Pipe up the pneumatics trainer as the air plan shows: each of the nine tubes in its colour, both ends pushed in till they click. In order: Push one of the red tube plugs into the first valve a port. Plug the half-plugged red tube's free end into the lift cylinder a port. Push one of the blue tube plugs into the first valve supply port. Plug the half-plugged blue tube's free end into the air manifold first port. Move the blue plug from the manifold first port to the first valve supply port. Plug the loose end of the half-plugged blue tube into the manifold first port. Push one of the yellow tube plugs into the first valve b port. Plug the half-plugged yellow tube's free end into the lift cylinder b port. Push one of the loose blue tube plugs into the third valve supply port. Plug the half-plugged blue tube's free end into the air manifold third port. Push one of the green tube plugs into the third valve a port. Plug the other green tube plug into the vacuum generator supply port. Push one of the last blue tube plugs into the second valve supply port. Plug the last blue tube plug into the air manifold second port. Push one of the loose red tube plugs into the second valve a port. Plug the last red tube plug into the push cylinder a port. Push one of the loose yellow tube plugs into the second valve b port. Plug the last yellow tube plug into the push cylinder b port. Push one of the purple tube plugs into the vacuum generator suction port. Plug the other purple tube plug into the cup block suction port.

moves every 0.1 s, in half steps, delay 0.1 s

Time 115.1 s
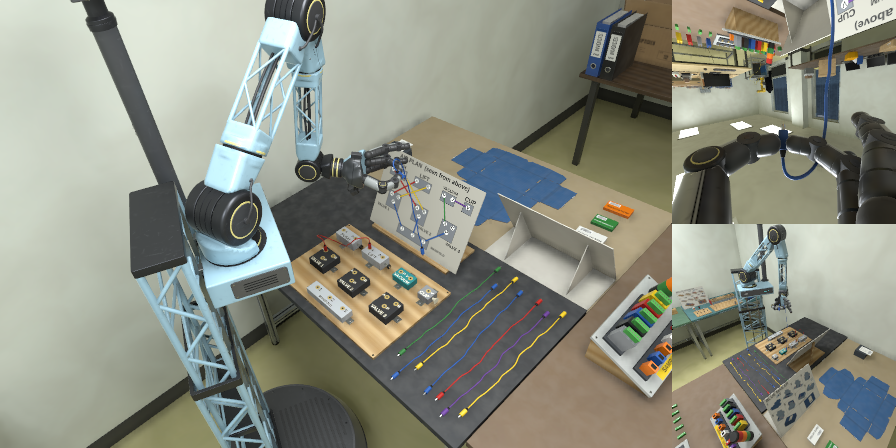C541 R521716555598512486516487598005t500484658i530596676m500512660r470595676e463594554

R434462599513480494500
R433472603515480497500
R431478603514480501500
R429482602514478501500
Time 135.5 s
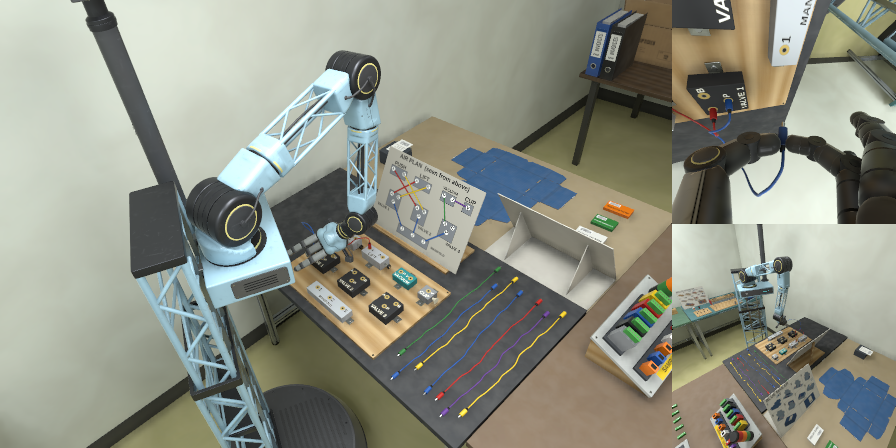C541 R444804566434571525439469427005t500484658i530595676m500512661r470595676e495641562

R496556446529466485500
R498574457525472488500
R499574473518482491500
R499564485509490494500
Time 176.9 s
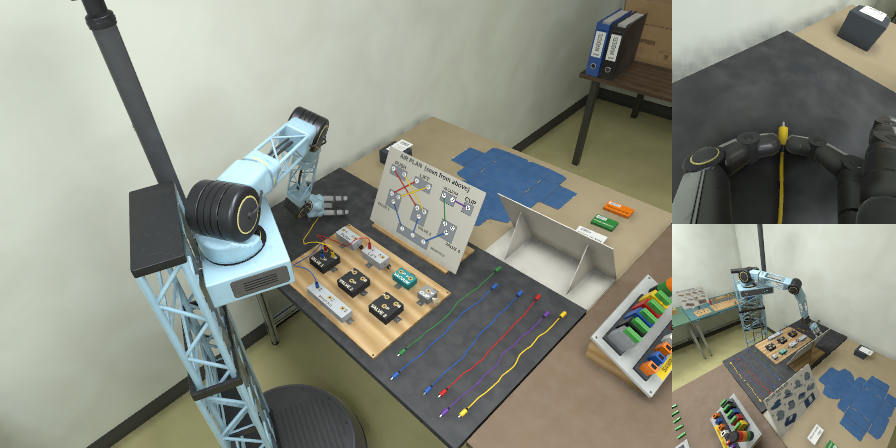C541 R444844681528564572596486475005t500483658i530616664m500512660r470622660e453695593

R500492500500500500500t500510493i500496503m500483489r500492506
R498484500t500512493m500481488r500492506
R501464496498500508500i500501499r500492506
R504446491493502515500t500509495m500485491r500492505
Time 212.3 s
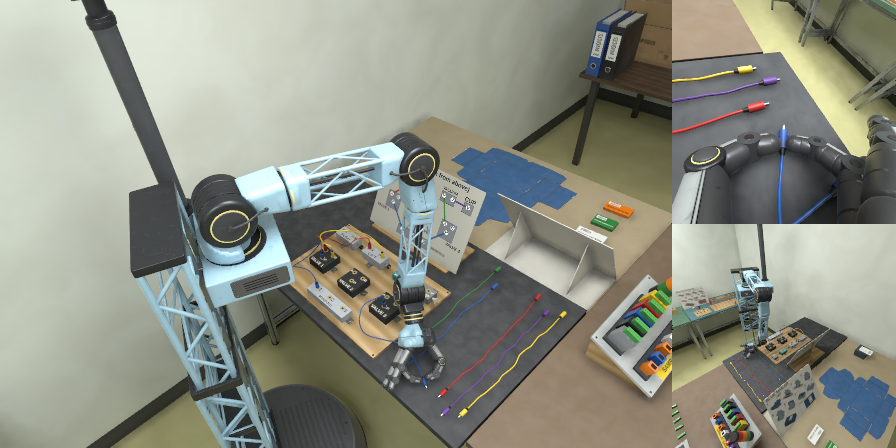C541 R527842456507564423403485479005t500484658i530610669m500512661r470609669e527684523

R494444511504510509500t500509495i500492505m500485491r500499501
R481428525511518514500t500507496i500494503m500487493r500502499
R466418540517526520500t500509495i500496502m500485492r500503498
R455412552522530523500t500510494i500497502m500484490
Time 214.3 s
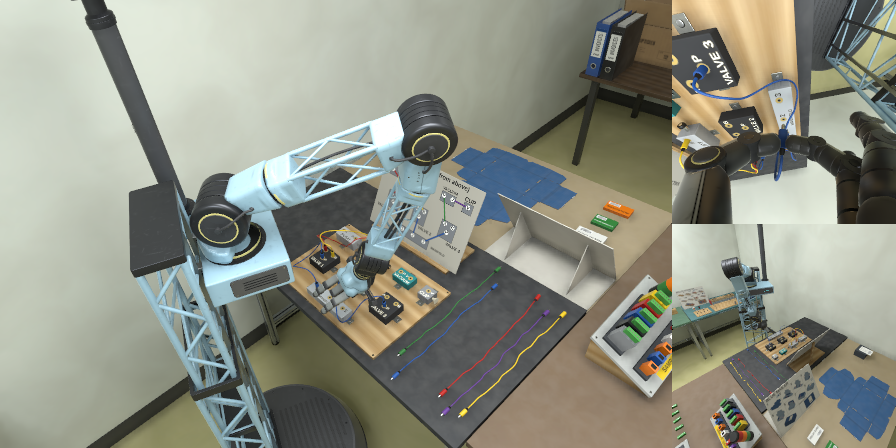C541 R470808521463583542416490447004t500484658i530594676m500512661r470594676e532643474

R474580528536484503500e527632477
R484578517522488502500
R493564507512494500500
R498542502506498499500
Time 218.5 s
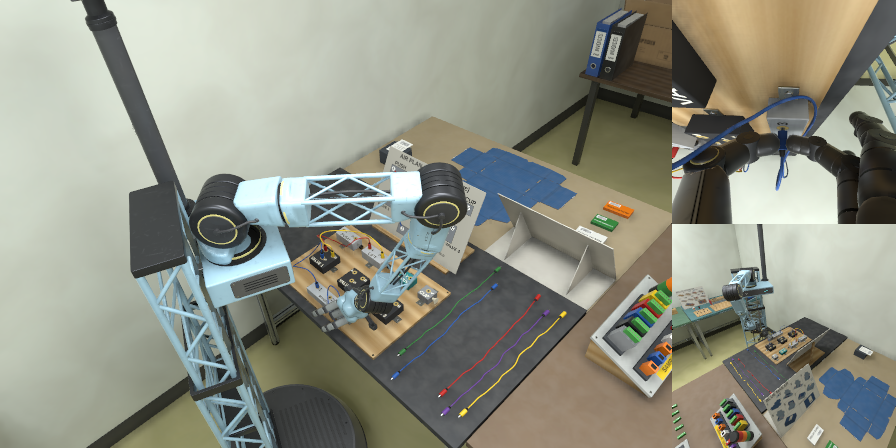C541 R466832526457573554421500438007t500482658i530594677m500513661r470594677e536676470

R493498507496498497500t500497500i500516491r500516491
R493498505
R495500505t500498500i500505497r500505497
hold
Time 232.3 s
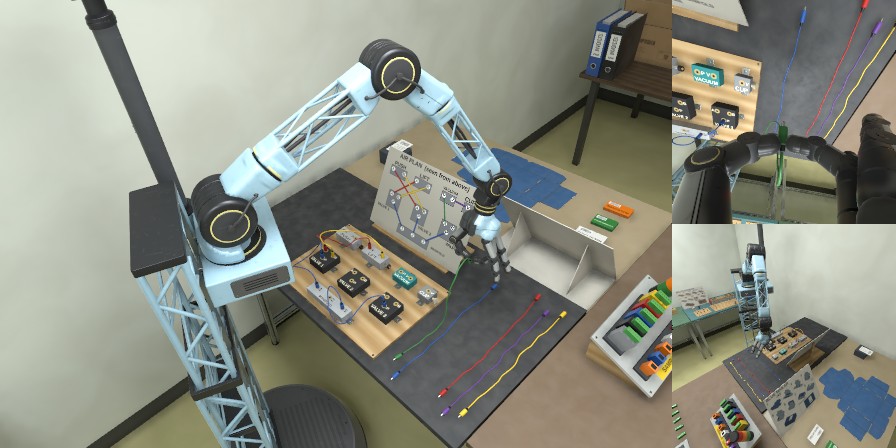C541 R570776517481597484577505437005t500484658i530608671m500512661r470596676e514618518

R426416443480502531500
R421418446480502531500
R414424449481502533500
R407436453483502535500
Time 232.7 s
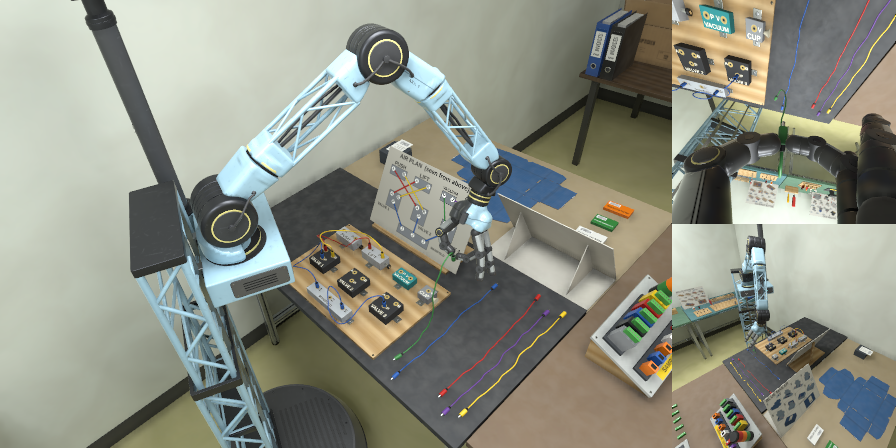C541 R554759505462588471575511435005t500484658i530608671m500512661r470596676e507608518

R398464468485500536500
R394498490487498536500
R408542521490494529500
R432580546494492521500
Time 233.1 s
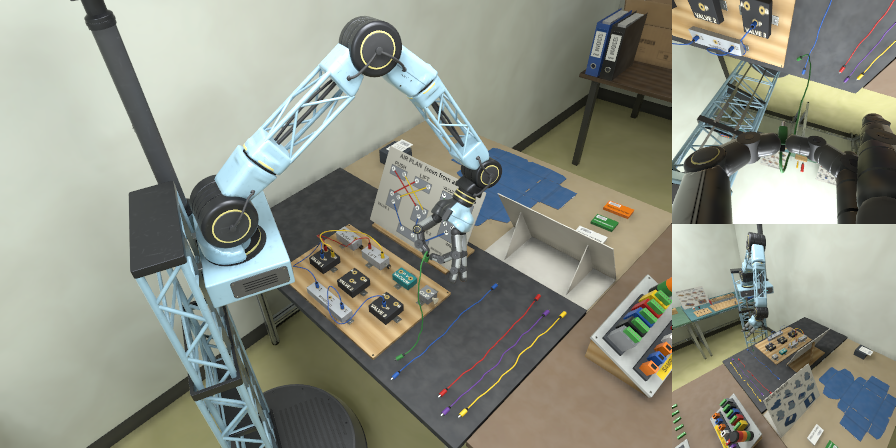C541 R530751499442572463571523433005t500484658i530608671m500512661r470596676e506608522

R452602558498490512500t500512493m500481487r500498501
R461608564499490506500t500509495i500499500m500486491r500497501
R465606565498492500500
R465606565497494493500t500510494m500484490r500499500
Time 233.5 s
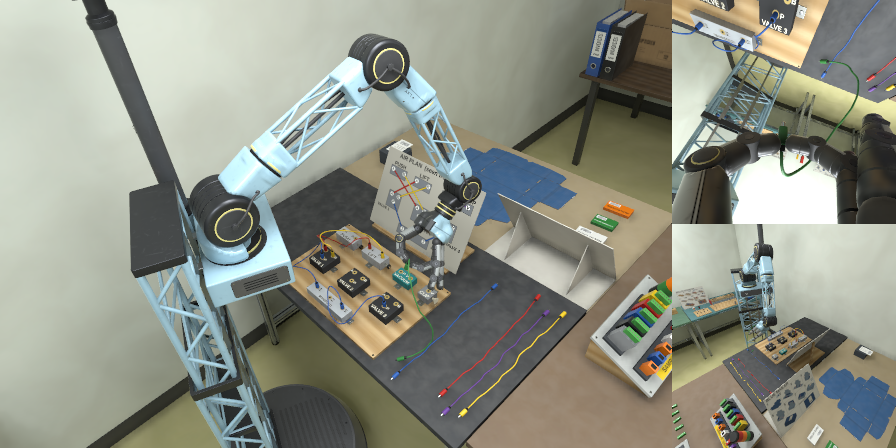C541 R520772510439567457573527438005t500484658i530605672m500512661r470594677e510626534

R465606563496496489500t500511493i500504497m500482488r500501500
R465606563494498487500t500513493m500480487e490574563
R465606563491500484500t500513492m500479486e483580568
R467606563489502484500e474584572
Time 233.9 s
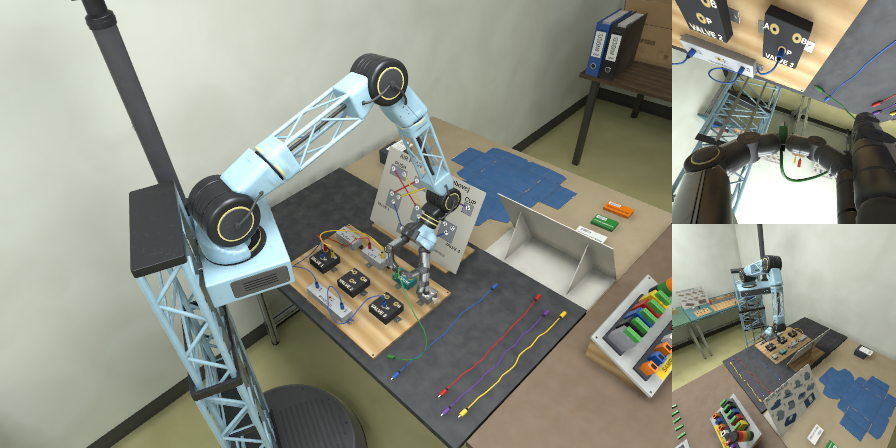C541 R514792522444568453576520439005t500484658i530601674m500512661r470594677e509638544

R471604555489504484500e470588570
R475598544489506484500e475584554
R482584529492506486500
R489570516496504491500
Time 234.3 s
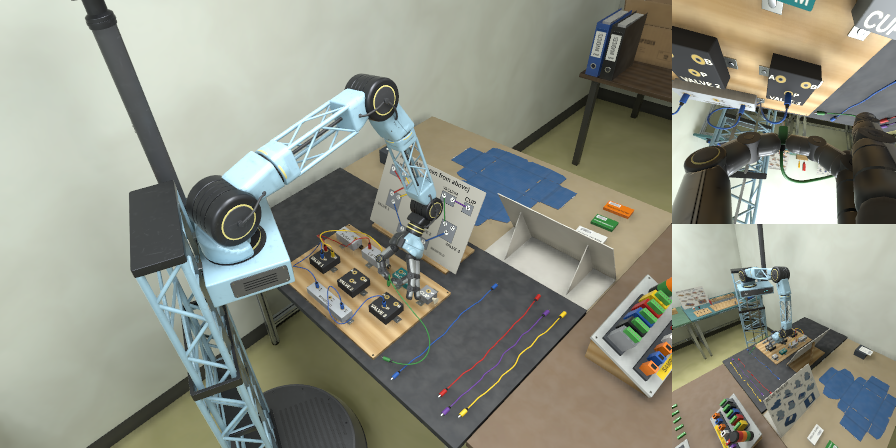C541 R508813533450569448576506435005t500484658i530601674m500512661r470594677e504658558

R497548507497502493500
R498530502
R500514500m500480487
Rt500510494i500506496m500485491r500498500
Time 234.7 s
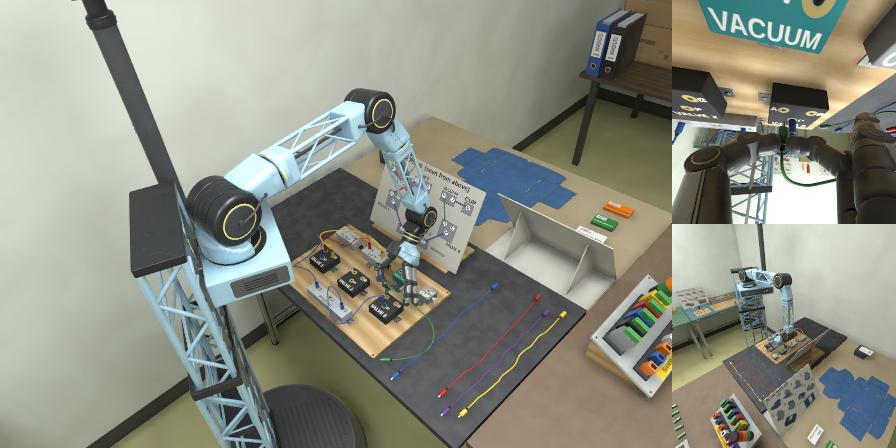C541 R507825536452570447575501434005t500484658i530601674m500512661r470594677e502668562

Rt500507496m500489494
Rr500499500
Rr500501500
Ri500506496r500502500
hold
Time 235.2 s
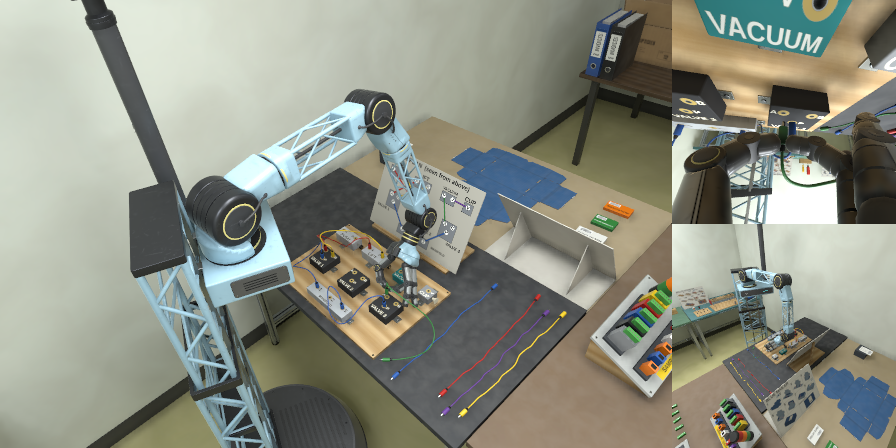C541 R507825536452570447575501434005t500484658i530602674m500512661r470594677e502668562

R500498500500492498500
R500494502500482498500
R497492504500474500500t500508496m500488493
R497492504500472500500t500507496m500489494
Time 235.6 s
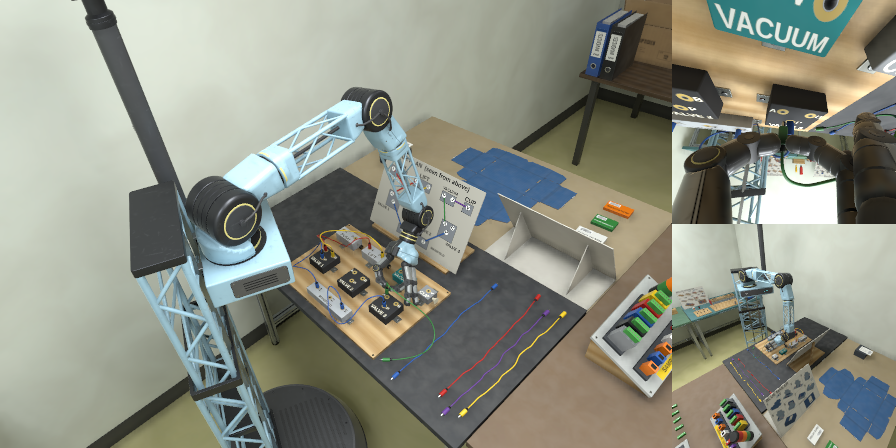C541 R507824536457571444580500440005t500484658i530602674m500512661r470594677e500667564

R498494502500476500500
R498494502500482500500
R500496500500490500500
hold
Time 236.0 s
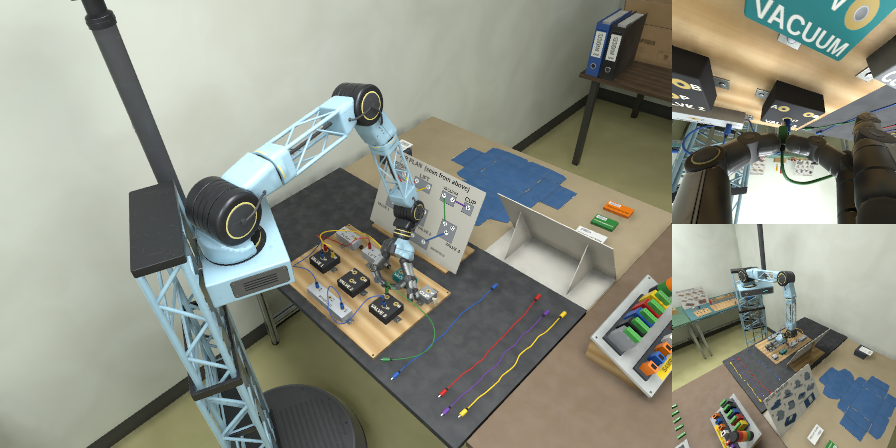C541 R507823536467571438589501453005t500484658i530602674m500512661r470594677e494665570

hold
hold
R500502500500510500500
R500506498500520500500
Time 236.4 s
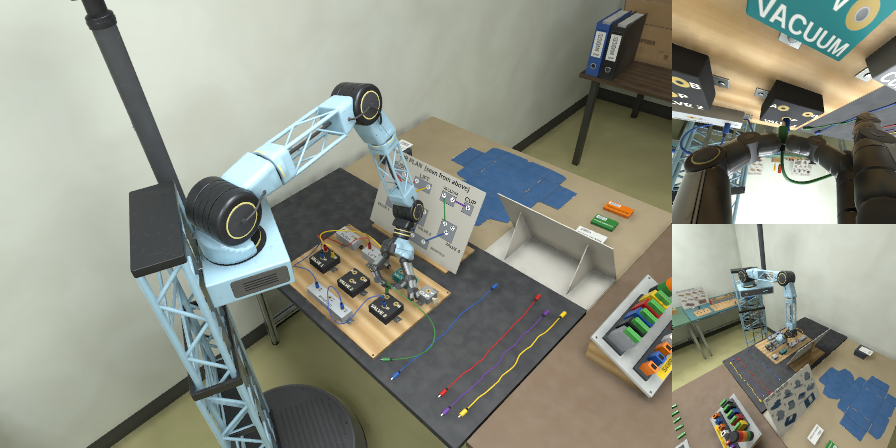C541 R507823536465571438587501452005t500484658i530602674m500512661r470594677e495665569

R503508496500526500500t500508496m500488493
R503508496500528500500t500507496m500489494
R500506498500524500500
R500504498500516500500
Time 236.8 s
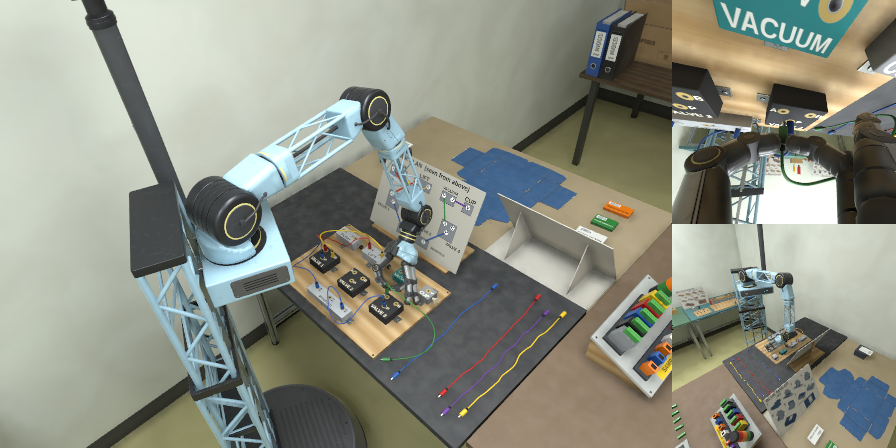C541 R507824536456570444578500438005t500484659i530602674m500512661r470594677e499667565

R500502500500510500500
hold
hold
hold
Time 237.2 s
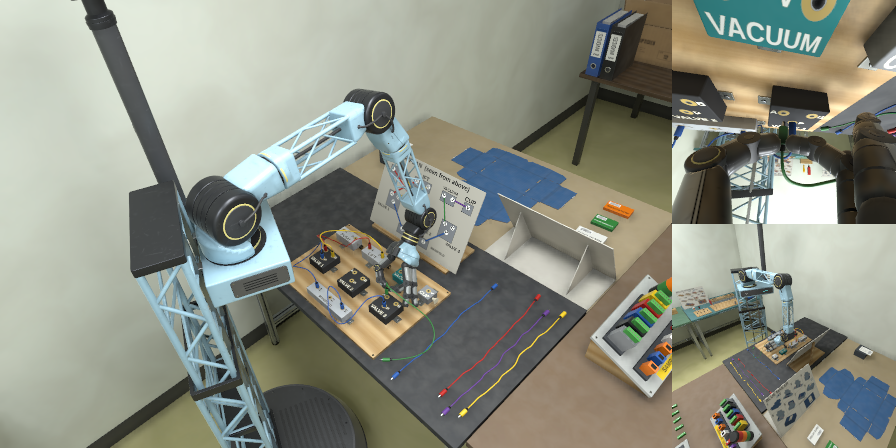C541 R507825536453570447574500433005t500484659i530602674m500512661r470594677e502668562

hold
hold
R500502500502500498500
R500504500504500499500
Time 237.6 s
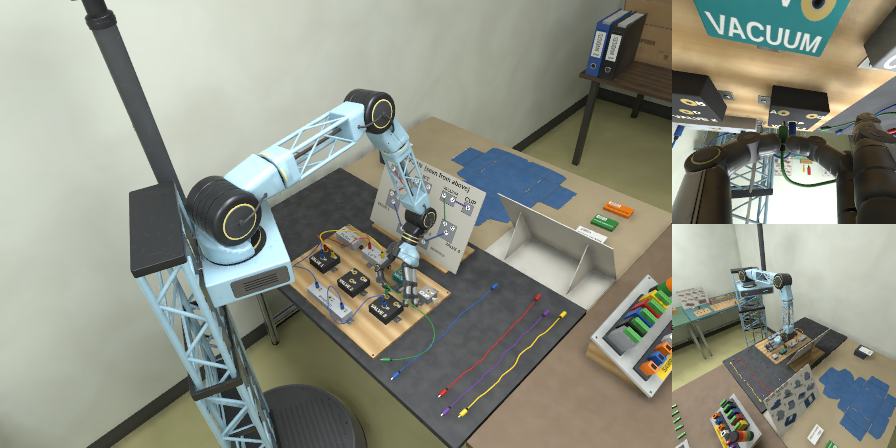C541 R507825536453570447575500433005t500484659i530602674m500512661r470594677e502668562

R500506500505500497500
R502508502505500497500
R500508502
R500510500
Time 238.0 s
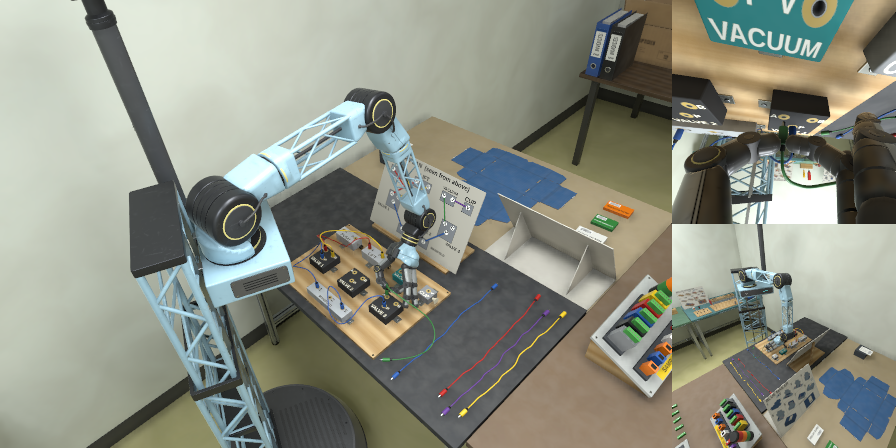C541 R507827536454573449575501433005t500484659i530602674m500512661r470594677e502667561

R500512498
R500510500
R500506500
R500506500t500508496m500487493
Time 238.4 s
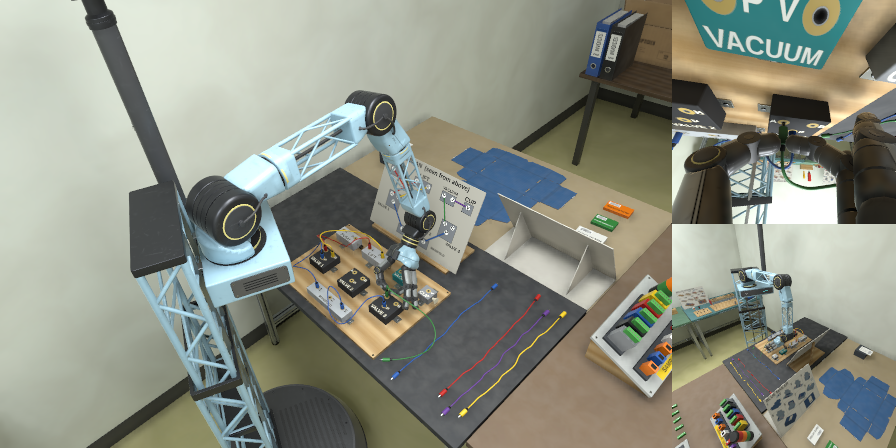C541 R507828536454573450575501433005t500484658i530602674m500512661r470594677e503669561

Rt500509495m500485492r500500499
R498506498t500510494m500484490
R498506498t500512493m500482488
R498508498t500513492m500480487r500501500
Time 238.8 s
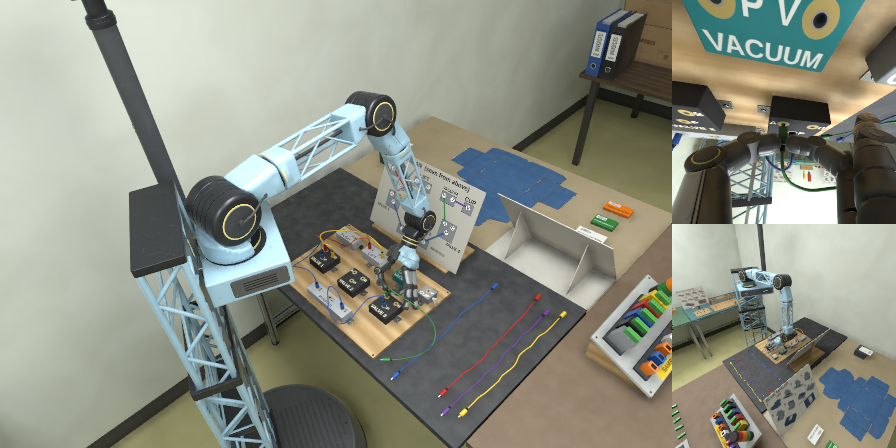C541 R507829536454573450575501433005t500484658i530602674m500512661r470594676e503670561

R498510500t500514492m500478486
R498510500
R498510498
hold
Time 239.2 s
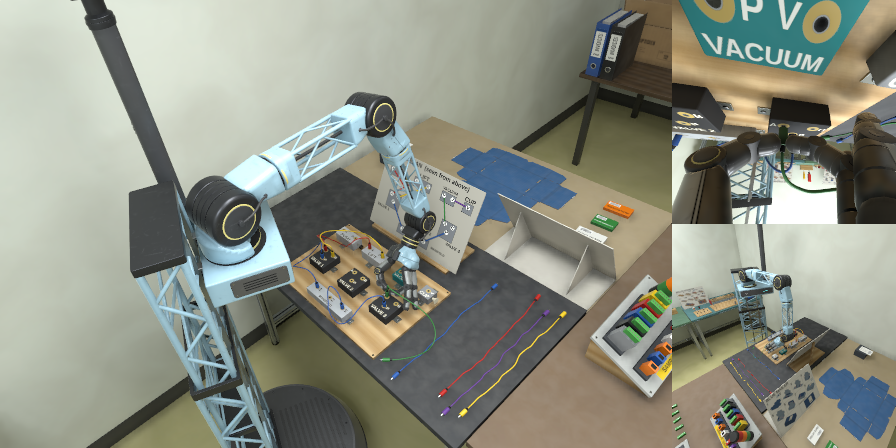C541 R507830536454573450575501433005t500484658i530602674m500512661r470595676e503670561

hold
hold
hold
hold
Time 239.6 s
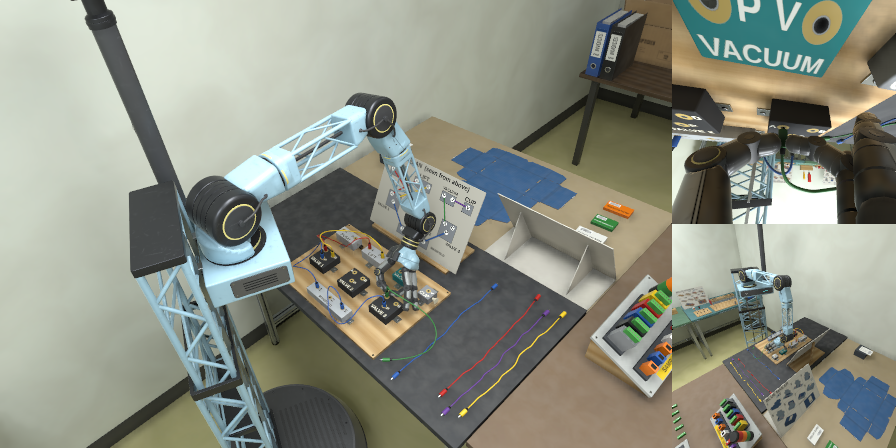C541 R507830536454573450575501433004t500484659i530602674m500512661r470595676e503671561

hold
hold
hold
R498502500t500513492m500479487
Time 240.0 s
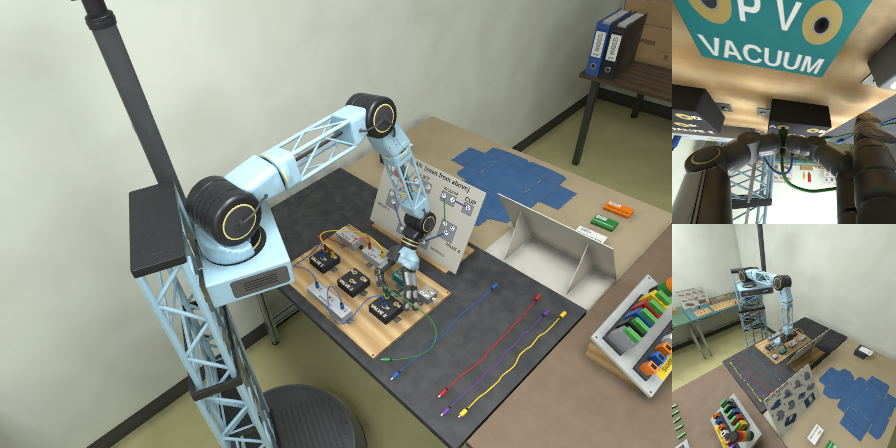C541 R507830536454573450575501433004t500484659i530602674m500512661r470595676e503671561

R498500500t500507496i500503498m500489494
R498498500t500499500i500501500m500499500
R498496500m500501500
R498494500t500499500
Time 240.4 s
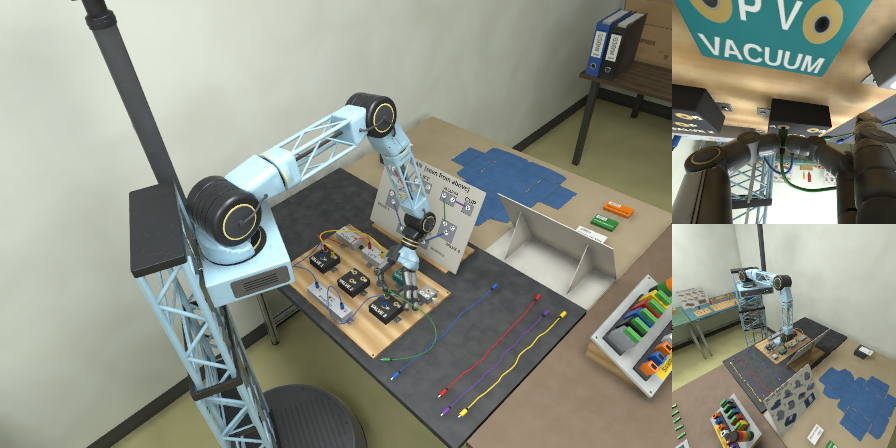C541 R507830536454573450575501433005t500484659i530602674m500512661r470595676e503671561

R498496498t500498500m500502500
R497500493i500504498m500503500r500505497
R496504491500498498500t500497500i500513491m500505500r500516491
R493504493i500511492m500504499r500517491
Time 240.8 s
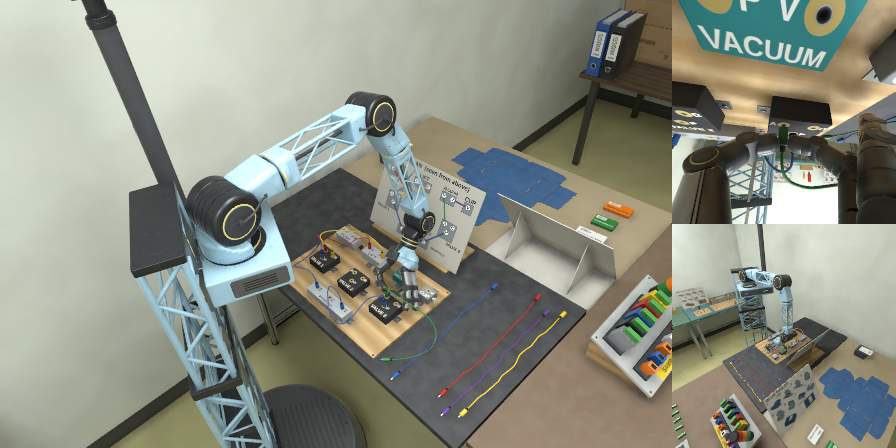C541 R506830535454573450575501433009t500482659i530606672m500514661r470597675e503670561

R493502495500500498500i500507495r500512493
R495502495500500498500i500506496r500509494
Rt500500499i500512490r500509493
Ri500510492r500510493
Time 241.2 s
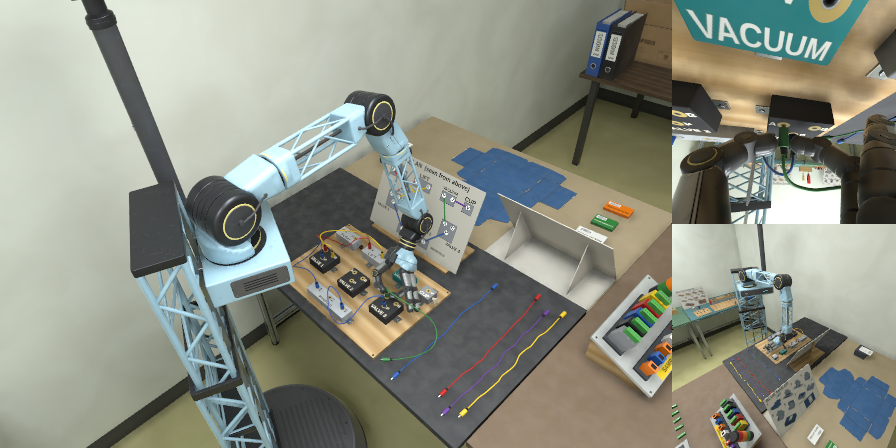C541 R505830534456574449575500434014t500480658i530613667m500518660r470614665e502669562

Ri500508493m500499500r500507494
Ri500505495r500505496
Ri500504497
Rt500502500m500498500r500502498
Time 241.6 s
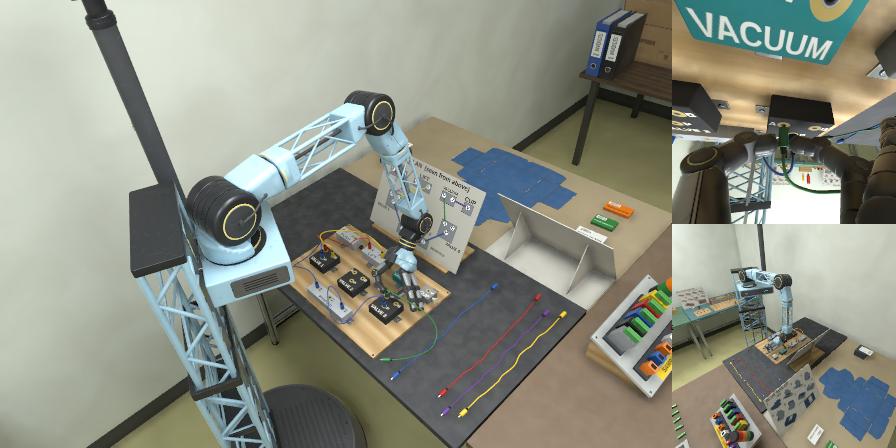C541 R505830534456574449575500434013t500481658i530622659m500517660r470624658e502669562

Rt500505500m500495500
hold
Rt500500499m500499500
Rt500505497i500497503m500491495r500496503
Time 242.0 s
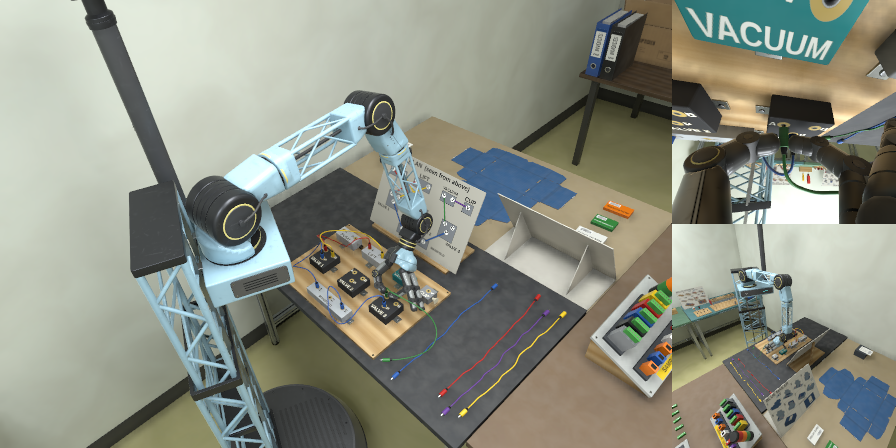C541 R505830534456574449575500434009t500483658i530625657m500515661r470625657e502669562

Rt500510494i500493506m500483490r500493506
Rt500513493i500493506m500479487r500492506
Ri500492506r500492506
R500502500i500492506r500492506
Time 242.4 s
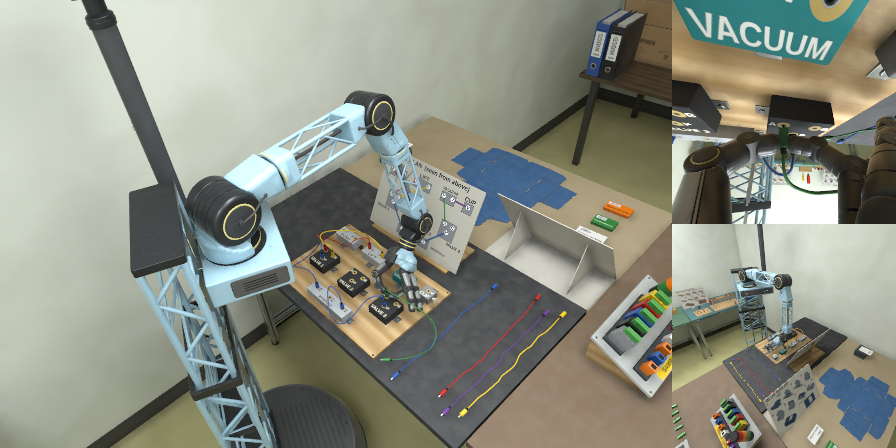C541 R505830534456574449575500434006t500484657i530618663m500513660r470617663e502669562

R500504498i500492506r500492505
R500508498t500512493i500492505r500492505
R500512498i500492505r500492505
R500514500i500494504r500492504
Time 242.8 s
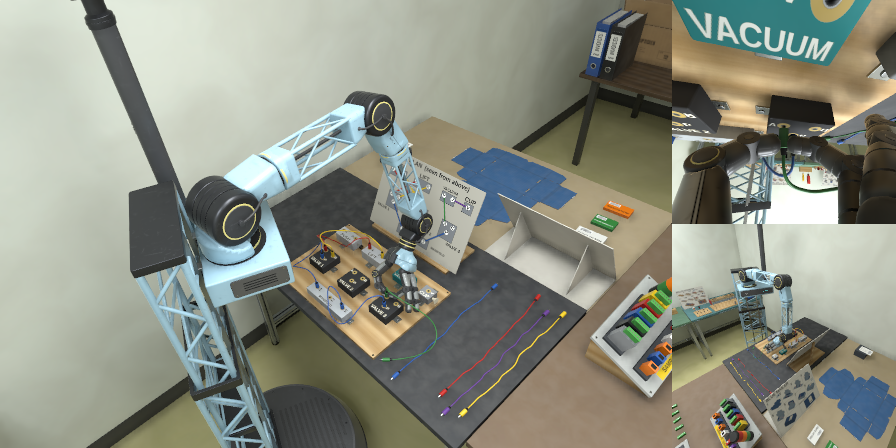C541 R505831534456574449575500434006t500484657i530607670m500513659r470607670e502670562

R500516500i500493504r500492504
R498516498i500495502r500493504
hold
Ri500497501m500480489r500496503
